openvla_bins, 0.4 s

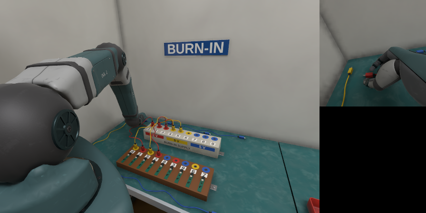R -155 91 1006, -49 36 79, 75 -30 60, 14, tips 15 27 124, 16 67 126, 6 43 75. Base. Camera 508, -6 -92 -39

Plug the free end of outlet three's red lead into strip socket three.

134 134 146 128 130 129 37 128 128 128 128 128 128 128 128 128 128 128 128
